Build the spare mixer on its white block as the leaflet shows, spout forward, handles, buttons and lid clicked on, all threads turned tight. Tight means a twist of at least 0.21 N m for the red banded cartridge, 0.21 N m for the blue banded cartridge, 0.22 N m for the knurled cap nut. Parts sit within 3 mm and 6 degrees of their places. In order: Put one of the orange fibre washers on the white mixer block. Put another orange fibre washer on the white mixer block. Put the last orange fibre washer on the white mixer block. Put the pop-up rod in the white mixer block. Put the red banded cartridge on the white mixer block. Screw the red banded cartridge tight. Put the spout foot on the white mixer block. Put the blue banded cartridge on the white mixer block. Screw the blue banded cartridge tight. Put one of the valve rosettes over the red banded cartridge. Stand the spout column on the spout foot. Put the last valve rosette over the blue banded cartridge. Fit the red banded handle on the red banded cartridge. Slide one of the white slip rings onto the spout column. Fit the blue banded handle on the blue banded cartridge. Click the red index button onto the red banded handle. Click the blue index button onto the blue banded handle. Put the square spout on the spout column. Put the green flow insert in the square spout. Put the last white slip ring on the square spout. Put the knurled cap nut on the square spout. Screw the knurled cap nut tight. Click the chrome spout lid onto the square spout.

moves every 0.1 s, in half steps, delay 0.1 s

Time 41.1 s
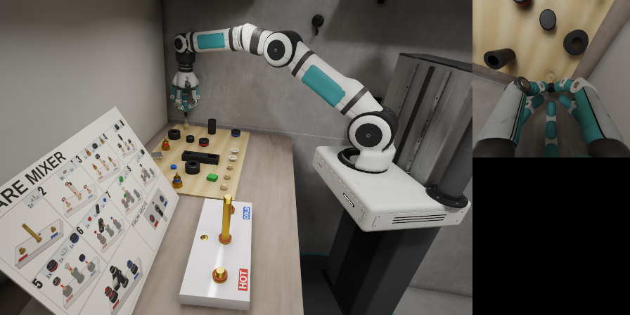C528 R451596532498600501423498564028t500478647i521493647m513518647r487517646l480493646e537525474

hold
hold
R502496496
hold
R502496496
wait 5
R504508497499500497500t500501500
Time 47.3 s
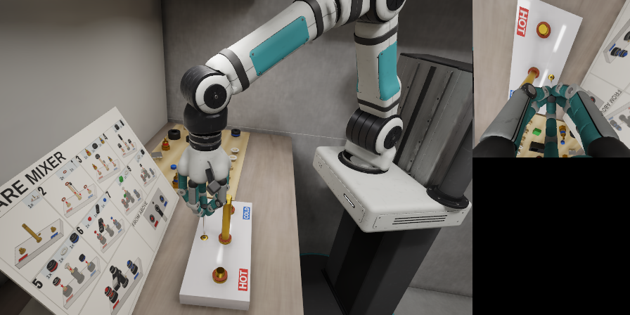C528 R488594366500600500424500565011t500488646i512496646m508511647r492512646l487496646e568489412

hold
hold
hold
R500498504
R501498507
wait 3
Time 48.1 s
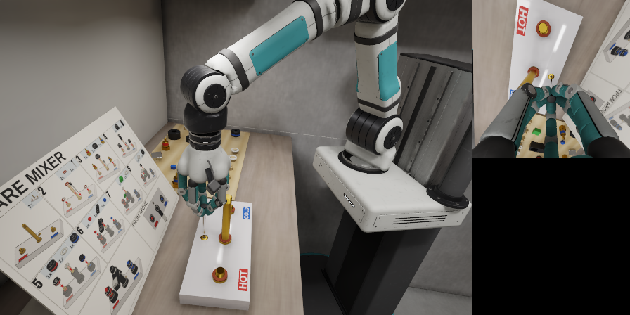C528 R488594366500600500424500565011t500488646i512496646m508511647r492512646l487496646e568489412

hold
hold
Ri486504491r509487490
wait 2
R502504501
R502510501
R502512501
R504512502
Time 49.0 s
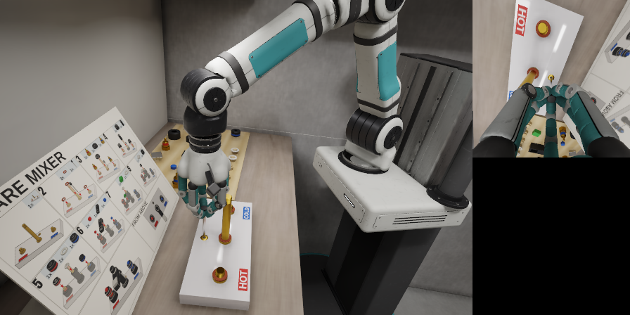C528 R488596366500600500424500565011t500488646i512496646m508511646r491512646l487496646e568489412

R504512502
R502510501499498502500
hold
hold
hold
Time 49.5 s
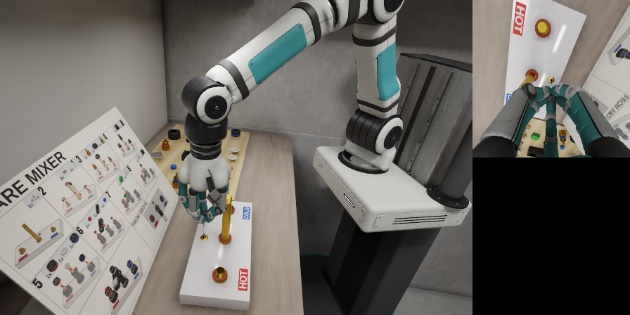C528 R488598366500600500423500564011t500488646i512496646m508511646r491512646l487496646e567489411

R503508504
R501516503
R501520503
R501518503
R503510504
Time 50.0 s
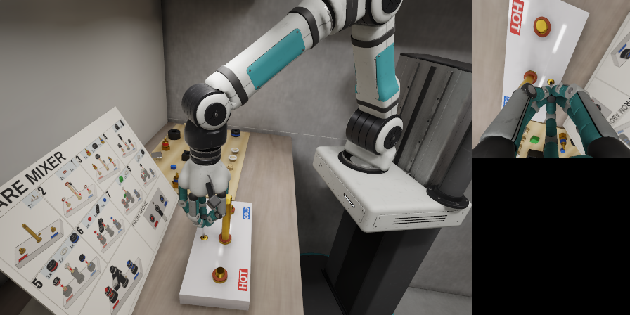C528 R488602366500600500423500564011t500488646i512496646m508511646r491512646l487496646e566490411

hold
R502498501
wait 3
Rt500505497i493502496m495493496r505493496l507503496
Rt500501500i499500500m500499500r500499500l501500500
Rt500499500i501500500m500501500r500501500l499500500
